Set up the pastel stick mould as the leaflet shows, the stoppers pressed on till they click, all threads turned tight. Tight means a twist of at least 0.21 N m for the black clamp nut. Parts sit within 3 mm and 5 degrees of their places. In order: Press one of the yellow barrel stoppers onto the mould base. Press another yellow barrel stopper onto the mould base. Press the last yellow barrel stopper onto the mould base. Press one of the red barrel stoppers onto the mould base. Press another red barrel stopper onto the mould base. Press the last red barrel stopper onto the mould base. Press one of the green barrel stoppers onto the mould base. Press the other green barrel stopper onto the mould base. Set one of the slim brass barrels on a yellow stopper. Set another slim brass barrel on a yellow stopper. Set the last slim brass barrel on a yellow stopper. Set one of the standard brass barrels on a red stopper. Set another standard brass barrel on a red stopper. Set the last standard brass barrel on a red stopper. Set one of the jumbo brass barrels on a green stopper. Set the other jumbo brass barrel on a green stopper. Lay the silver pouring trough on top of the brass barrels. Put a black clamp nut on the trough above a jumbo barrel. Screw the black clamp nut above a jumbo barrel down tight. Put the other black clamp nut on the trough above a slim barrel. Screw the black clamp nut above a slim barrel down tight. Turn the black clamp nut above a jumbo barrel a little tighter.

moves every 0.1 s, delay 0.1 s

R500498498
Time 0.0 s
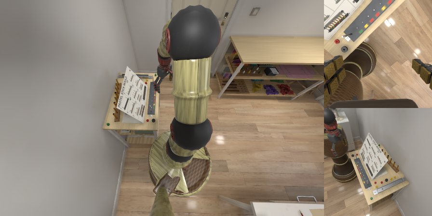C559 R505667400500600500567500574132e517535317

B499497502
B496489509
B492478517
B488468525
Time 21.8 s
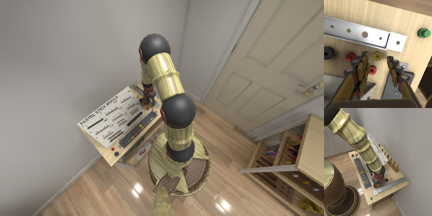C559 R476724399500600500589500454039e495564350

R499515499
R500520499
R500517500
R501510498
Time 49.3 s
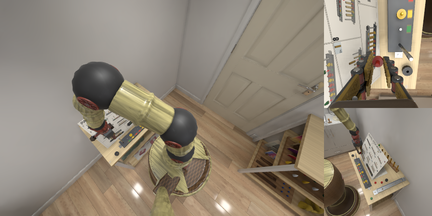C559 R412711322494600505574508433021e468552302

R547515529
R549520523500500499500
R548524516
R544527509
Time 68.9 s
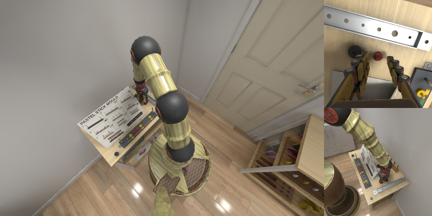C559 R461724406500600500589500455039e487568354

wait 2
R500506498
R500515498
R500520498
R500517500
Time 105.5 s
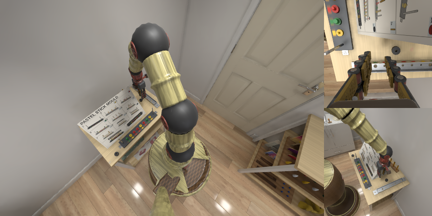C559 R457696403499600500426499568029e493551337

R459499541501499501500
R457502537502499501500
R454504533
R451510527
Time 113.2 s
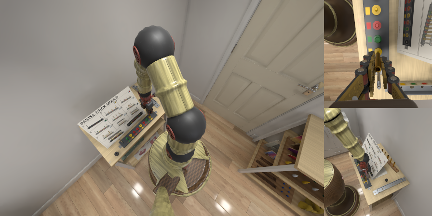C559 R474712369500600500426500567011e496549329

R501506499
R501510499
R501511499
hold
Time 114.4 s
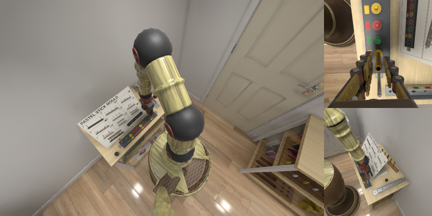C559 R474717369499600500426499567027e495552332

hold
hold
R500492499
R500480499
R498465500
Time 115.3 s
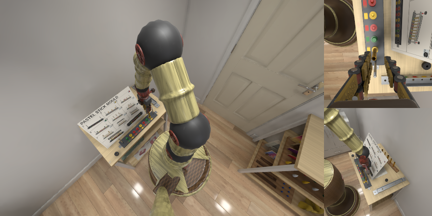C559 R469697370498600501426498567028e500542321

R456461509
R456461508
R457460508499500500500
R458460508
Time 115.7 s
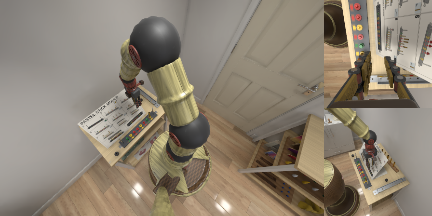C559 R452681373499600501426499567028e498538315

R458461508
R455464509500500500500
R453467511
R451475513
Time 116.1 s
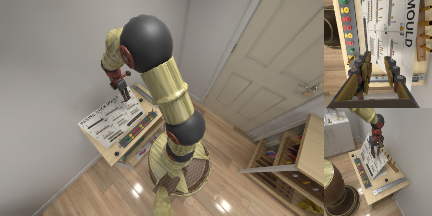C559 R433666377500600500426500567028e494537314

R449482516
R448493518
R448504518
R452518514
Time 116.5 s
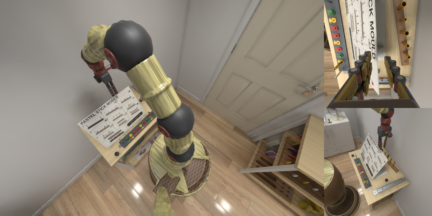C559 R412660384500600500426500567028e483542319

R458531508
R466542502
R472548498
R475551497
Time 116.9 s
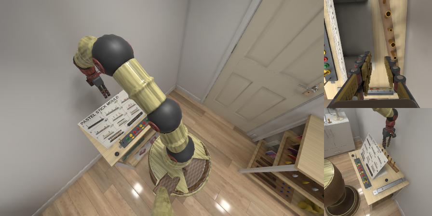C559 R396674386501600500426501567028e469553327

R475552497
R476552497
R477551497
R482544497
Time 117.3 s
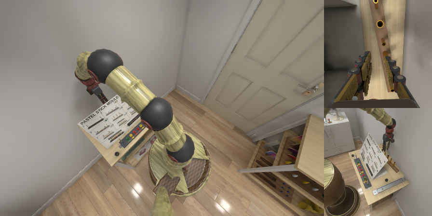C559 R385695385501600500426501567028e457566332

R488533497
R494519499
hold
R501500500
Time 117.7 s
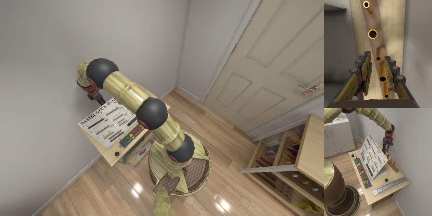C559 R380708385500600500426500567028e450576335

hold
hold
R501510499
R500520499
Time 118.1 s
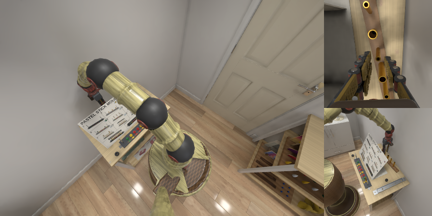C559 R379708385500600500426500567028e450577335

R501527498
R501523500
R502514499
R502503500
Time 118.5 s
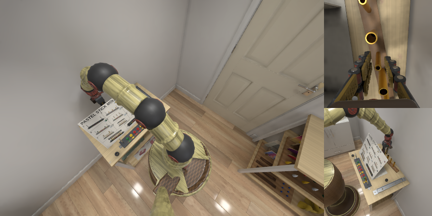C559 R379719384500600500426500567028e447582337

hold
R502498499500500500472
hold
hold
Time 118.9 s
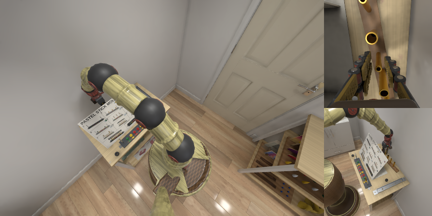C559 R379719384500600500426500567028e446583337

hold
R502498500
hold
hold
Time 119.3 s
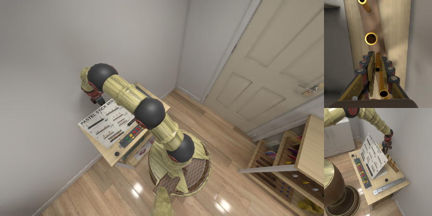C559 R379719384500600500426500567012e447583337

hold
hold
hold
R501497500
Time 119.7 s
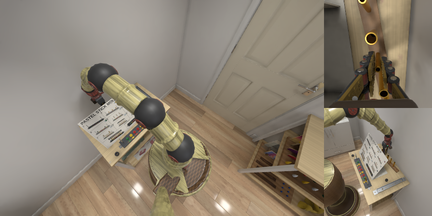C559 R379719384500600500426500567011e447583337

R501492500
R502486500
R502478500
R502475500
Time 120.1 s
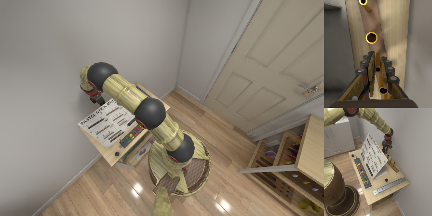C559 R380716384500600500426500567011e447582336

R501482500
R501492500
hold
hold
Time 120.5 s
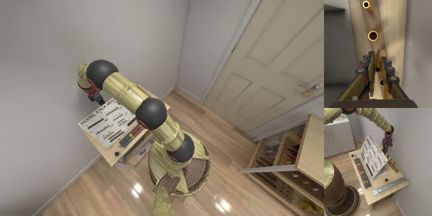C559 R379711384500600500426500567011e449578335

hold
hold
R502497500
hold
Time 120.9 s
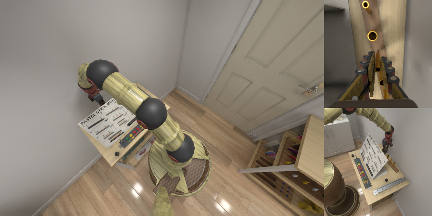C559 R379711384500600500426500567011e449578335

hold
hold
R503486499
R506472496
R509456492
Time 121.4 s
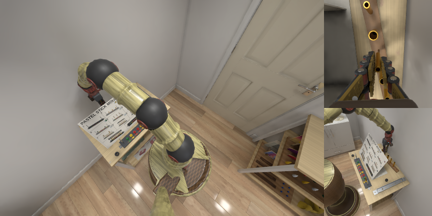C559 R380708384500600500426500567011e450577335

R513448488
R515443487
R515444486
R515444487
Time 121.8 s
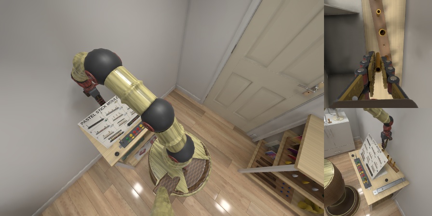C559 R384687379499600501426499567011e457563329

R514443487
R514443487
R515445487
R516451486
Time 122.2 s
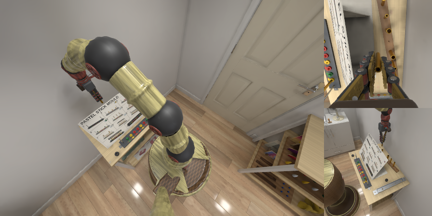C559 R390665374499600501426499567011e468551321

R518458484
R522470481
R525480478
R527495476
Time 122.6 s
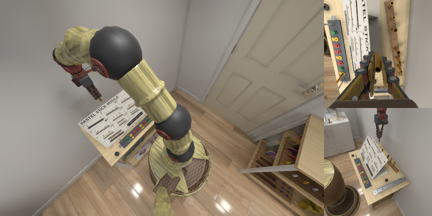C559 R397650367499600501426499567011e477542313

R528507475
R528522475
R527532475
R528540475
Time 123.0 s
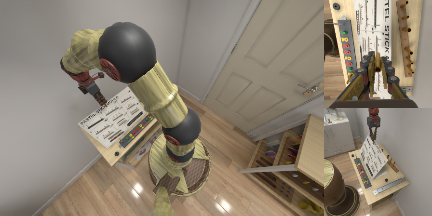C559 R407655357500600500426499567011e485537307

R527542476
R527544476
R527544476
R527544475
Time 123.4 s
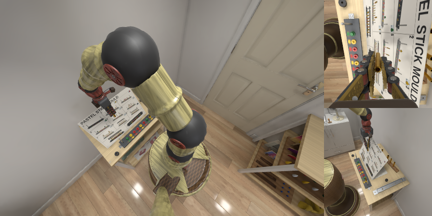C559 R418674347500600500426500567011e487538305

R527544476
R527544476
R527544476
R526543477
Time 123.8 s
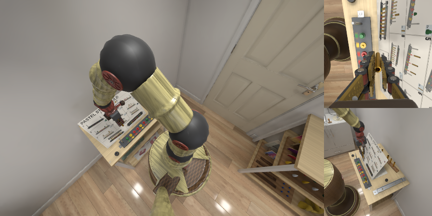C559 R428693337500600500426500567011e485541305

R525542478500499500500
R519533483
R513523489
R506510495
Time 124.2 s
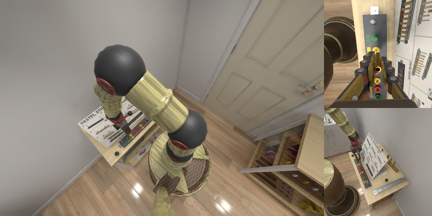C559 R436709329500600501425500567011e479547306

hold
hold
hold
hold
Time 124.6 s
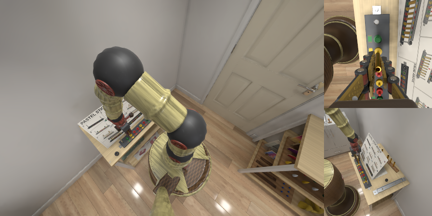C559 R437711328500600500425500567011e478548307

hold
R501499501
hold
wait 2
R501500500500500501500
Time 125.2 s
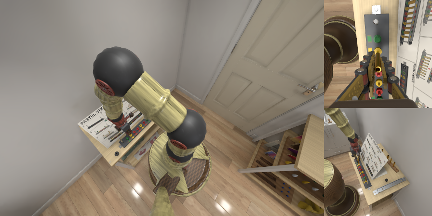C559 R437711328500600500425500567011e478548307

R501501500499500502500
R502503500
R502504500
R501509500
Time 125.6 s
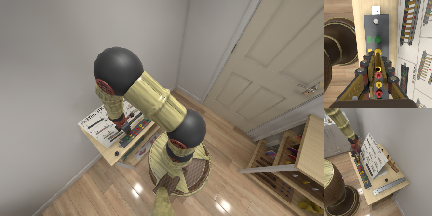C559 R437713328499600499425499567011e477549308

R501511499
R501508500
R501502500
hold
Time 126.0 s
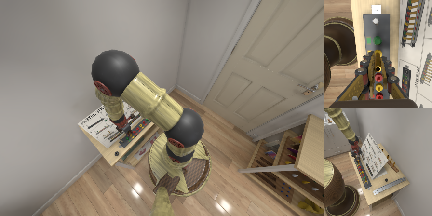C559 R437716328499600499425500567011e475551309

hold
R501500500500500500517
hold
hold
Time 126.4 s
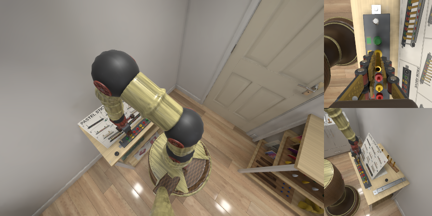C559 R437717328499600500425499567011e474552309

hold
hold
hold
hold
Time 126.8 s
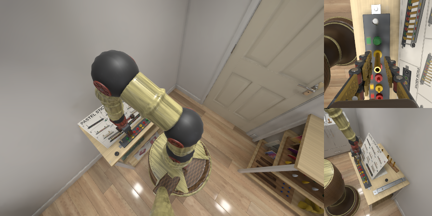C559 R437717328499600499425500567028e474552309

hold
R501493500
R501483500
R501475501
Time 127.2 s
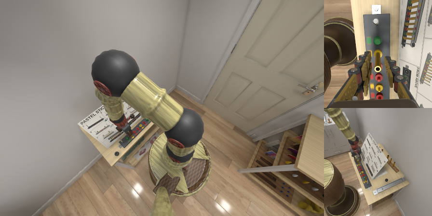C559 R437715328499600499425499567028e475551309

R502472500
R500472501
R493472504
R485471509
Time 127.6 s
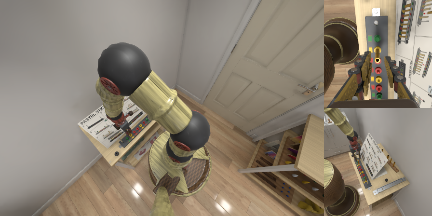C559 R436704328498600500425499567028e482545305

R477468513
R470463516
R466459518
R464457519
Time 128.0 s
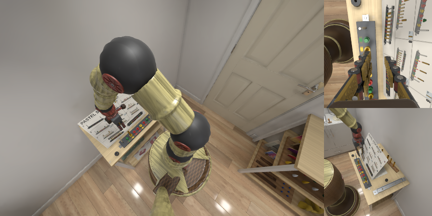C559 R426691334499600499425499567028e485541303

R464456519
R463456520
R462458520501500500500
R460461522
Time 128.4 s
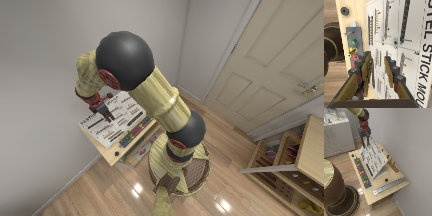C559 R410673342499600499425500567028e484539303

R458466523
R455475526500501500500
R452487528
R453503528
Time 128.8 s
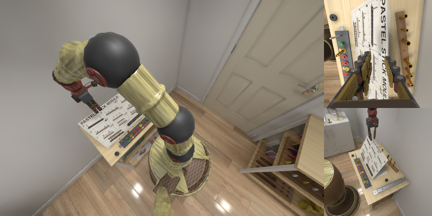C559 R392661352500600500426500567028e476542308

R456520524
R464535518
R472547510
R480554504
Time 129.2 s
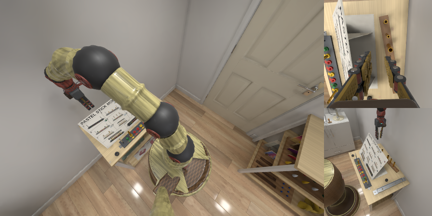C559 R375671361500600499426501567028e461553316

R484557500501500501500
R486557500
R486557500
R489551500
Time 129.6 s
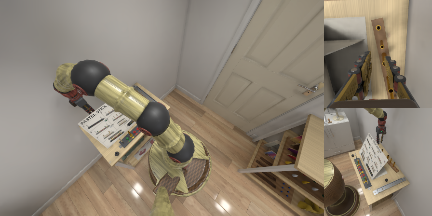C559 R368694361501600500426501567028e449567321

R492538500500499501500
R496522500
R500509499
hold
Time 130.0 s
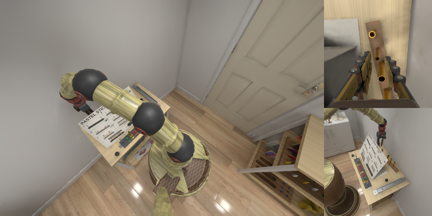C559 R365708361501600500425501567028e442577323

hold
hold
R502510500
R502520500
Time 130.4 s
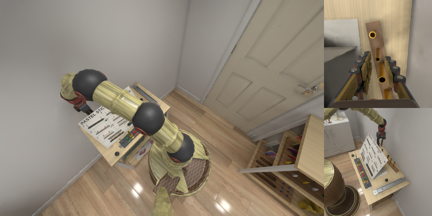C559 R364708361500600500425500567028e442578323

R502527499
R500522500
R502514499
hold
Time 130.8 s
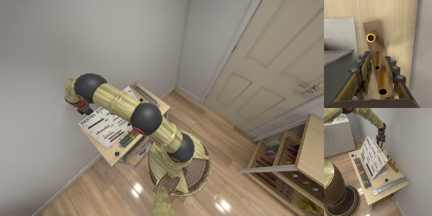C559 R364719361500600500425500567028e439584324

hold
R502498500500500500472
Re494502503
hold
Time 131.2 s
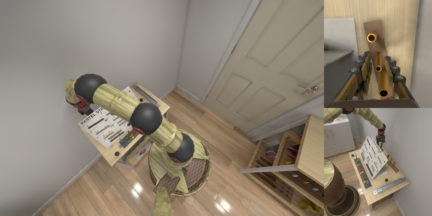C559 R364719361500600500425500567028e439584325

R501498500
hold
hold
hold
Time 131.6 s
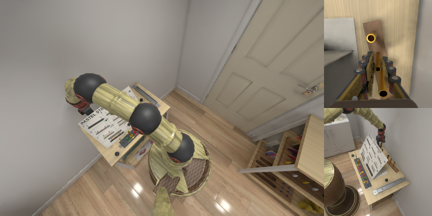C559 R364719361500600500425500567012e438584325

hold
hold
hold
R501497500
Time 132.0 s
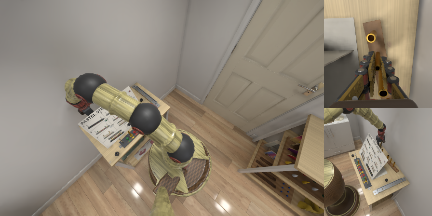C559 R364719361500600500425500567010e438584325

R501492500
R501486500
R502478500
R502475500
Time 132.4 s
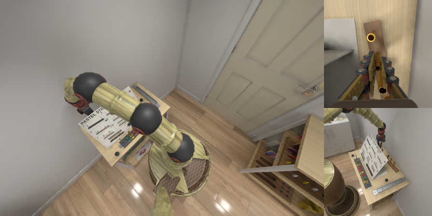C559 R364716361500600500425500567010e439582324

R502481500
hold
hold
hold
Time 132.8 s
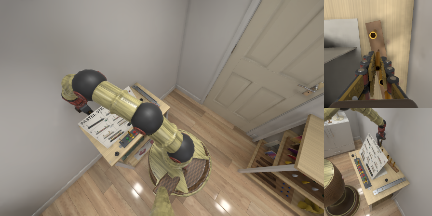C559 R364710361500600500425500567010e441578324

R504487500
R508473501
R514458502
R520451503
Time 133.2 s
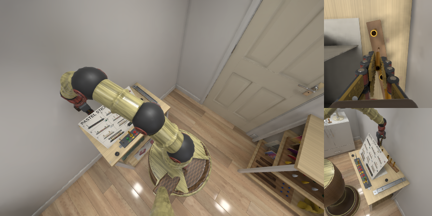C559 R366704361500600500425500567010e443575323

R523447504
R524446504
R524447504
R524447504
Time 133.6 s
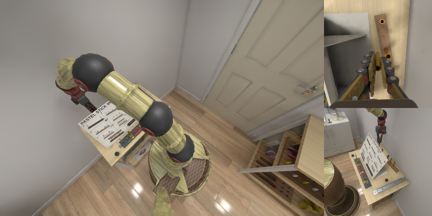C559 R375683363499600500425499567010e454561320

R523446504
R523445504500501500500
R526447503
R531451501
